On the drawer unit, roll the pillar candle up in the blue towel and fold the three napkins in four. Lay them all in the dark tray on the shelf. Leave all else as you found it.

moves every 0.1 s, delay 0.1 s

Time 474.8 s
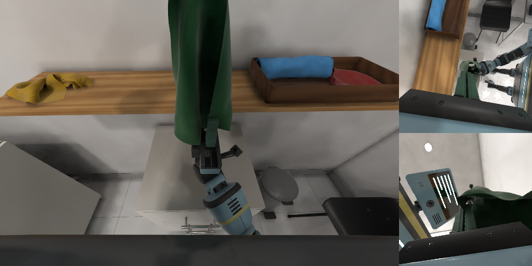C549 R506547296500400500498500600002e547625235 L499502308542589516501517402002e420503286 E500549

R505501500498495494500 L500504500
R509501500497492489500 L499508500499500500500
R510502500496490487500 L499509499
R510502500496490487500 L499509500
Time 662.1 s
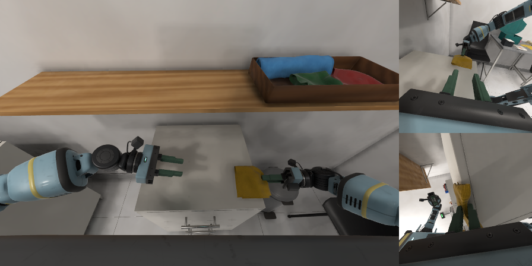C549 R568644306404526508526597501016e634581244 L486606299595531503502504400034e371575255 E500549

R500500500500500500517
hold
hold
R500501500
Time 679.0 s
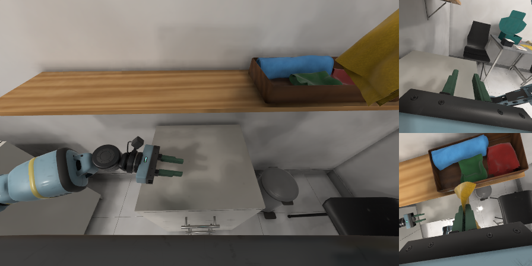C549 R586511315499593537600500501002e629512257 L486606299595531503502504400034e371575255 E500549

R525500522
R524499522
R524499521500500499500
R525499521499501499500
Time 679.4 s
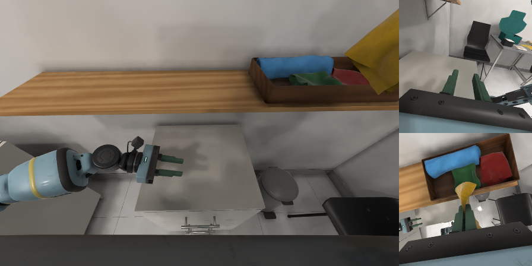C549 R598511325499593536600500502002e629513259 L486606300595531503502504400034e371575255 E500549

R525499522499501500500
R525499522499500500500
R524499522
R521501523499500500500
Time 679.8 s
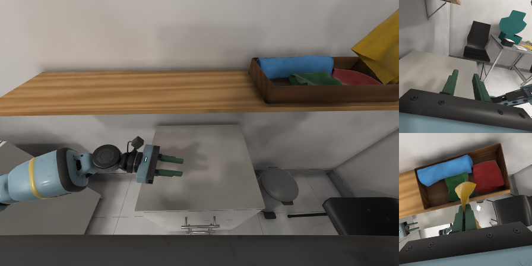C549 R608511334499594534600500501002e626512262 L486606300595531503502504400034e371575255 E500549

R518503526
R517504528498500499500
R517504528498500499500
R516503527498500500500
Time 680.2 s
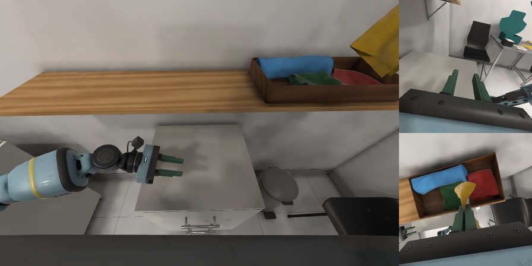C549 R617513346499595531600500501002e618509270 L486606300595531503502504400034e371575255 E500549

R515503525
R509502516
R504500506500500499500
R501499501
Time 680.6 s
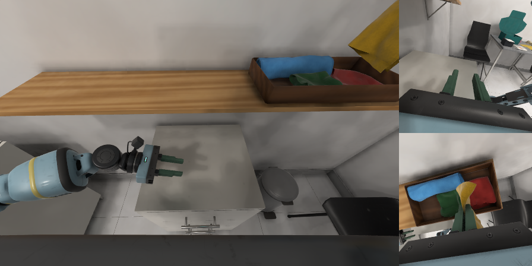C549 R621514353499596529600500501002e610506275 L486606299595531503502504400034e371575255 E500549

hold
hold
hold
hold
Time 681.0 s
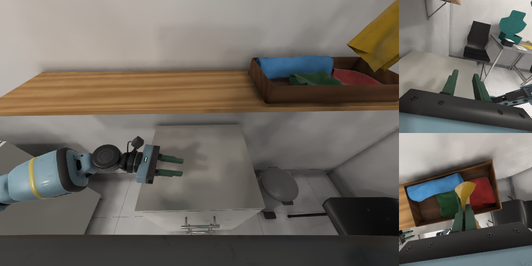C549 R621514353500596529600500501002e609506276 L486606300595531503502504400034e371575255 E500549

hold
hold
hold
hold
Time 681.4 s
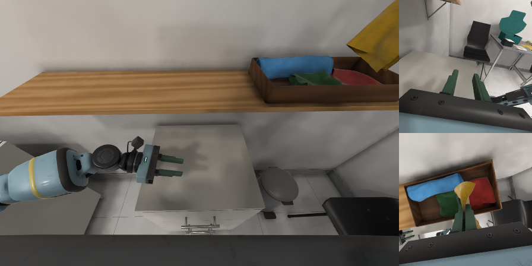C549 R621514353499596529600500501002e609506276 L486606300595531503502504400034e371575255 E500549

hold
hold
hold
hold
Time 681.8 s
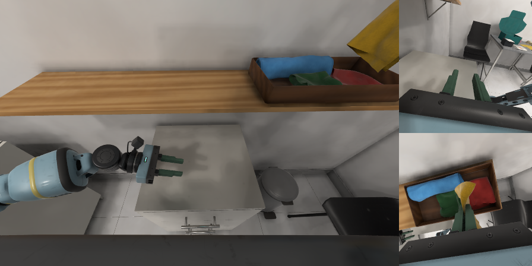C549 R621514353499596529600500501002e609506276 L486606300595531503502504400034e371575255 E500549

hold
hold
hold
R497504501499500500500
R494508501498500500500
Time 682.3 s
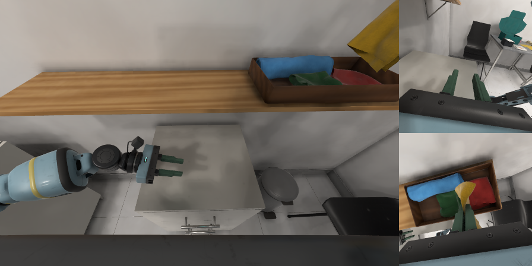C549 R621514353499596529600500501002e609506276 L486606300595531503502504400034e371576255 E500549

R492510502498500500500
R493510502498500500500
R495510501498500500500
R497511500
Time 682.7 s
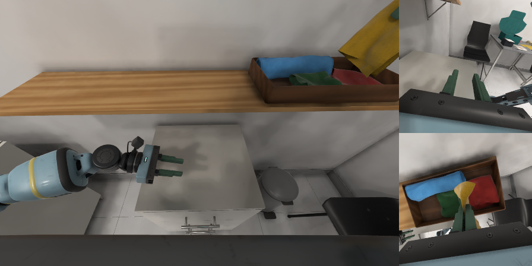C549 R618518354500597526600500501002e610508277 L486606300595531503502504400034e371575255 E500549

R498512500499500501500
R498512500
R498511500499500501500
R498510500
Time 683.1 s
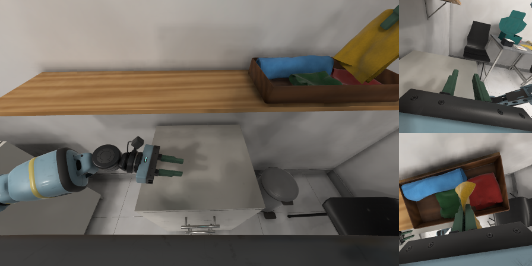C549 R617523354499597525600501501002e613512276 L486606300595531503502504400034e371575255 E500549

R498506500
R499502500
R500500500
hold
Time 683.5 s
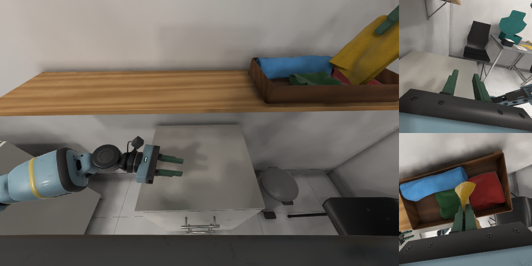C549 R616525354498597524600502501002e614513276 L486606300595531503502504400034e371575255 E500549

hold
hold
hold
hold
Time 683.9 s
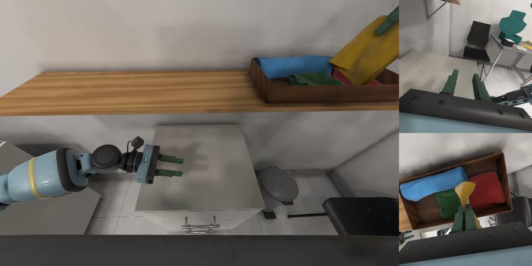C549 R616525354498597524600502501002e614513276 L486606300595531503502504400034e371575255 E500549

hold
R501505501499500500500
R502510501
R503512501499500500500
R504512501499500500500
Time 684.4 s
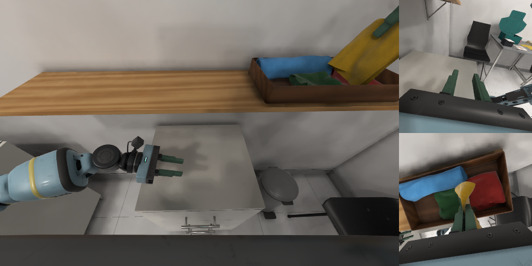C549 R617528354498597523600502501002e615515276 L486606300595531503502504400034e371575255 E500549

R507513503498500500500
R511514504498500500500
R511512503
R509509501
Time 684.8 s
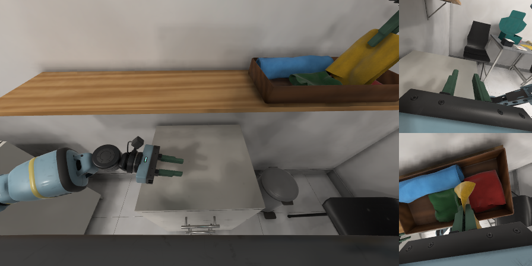C549 R620533356498598521600502501002e615517277 L486606300595531503502504400034e371575255 E500549

R509508501
R509508501
R511509502
R512510502
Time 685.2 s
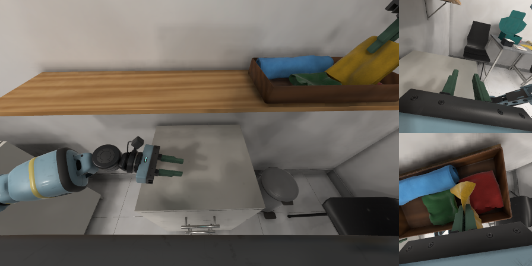C549 R624537356498598521600502501002e616518277 L486606300595531503502504400034e371575255 E500549

R512511502
R512510502
R507506501
R502502500
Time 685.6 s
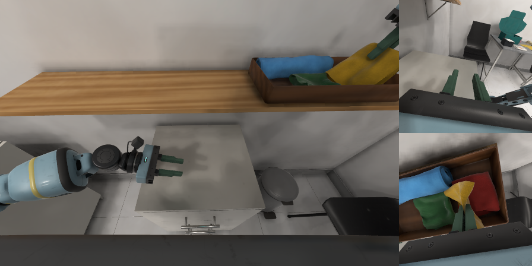C549 R629541357498598521600502501002e617520277 L486606300595531503502504400034e371575255 E500549

R500500500
hold
hold
hold
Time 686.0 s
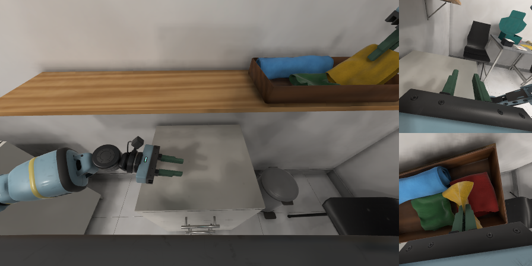C549 R630542357498598521600502501002e617520277 L486606300595531503502504400034e371575255 E500549

hold
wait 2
R506505501
R513509502
R516512502
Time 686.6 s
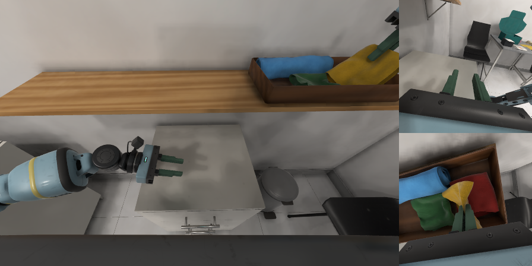C549 R631543357498598521600502501002e617521277 L486606300595531503502504400034e371576255 E500549

R515511502
R514510502
R513510501501500500500
R513510501
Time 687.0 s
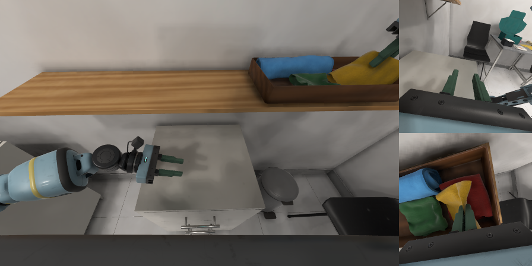C549 R638548358498598521600502501002e616522278 L486606300595531503502504400034e371575255 E500549

R514510501502500500500
R512509502
R511508501
R509507501501501500500
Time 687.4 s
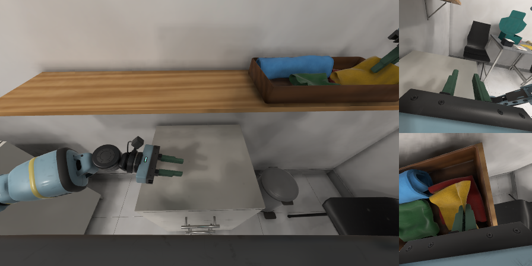C549 R643551358498597523600502501002e616524278 L486606300595531503502504400034e371575255 E500549

R509507501
R506504500501500500500
hold
hold
